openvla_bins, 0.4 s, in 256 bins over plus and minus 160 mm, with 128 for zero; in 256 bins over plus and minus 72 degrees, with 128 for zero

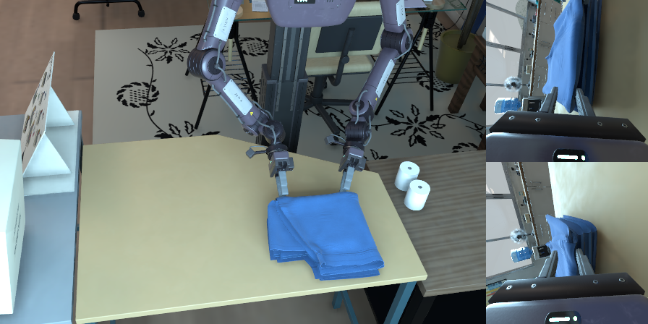R 126 98 1753, 12 93 -34, -11 36 93, 36. L 323 83 1780, -27 89 -38, -10 36 93, 36. Base. Camera 1363, 5 -72 -69

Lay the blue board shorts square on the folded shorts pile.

126 120 134 128 128 128 90 126 120 134 128 128 128 89 128 128 128
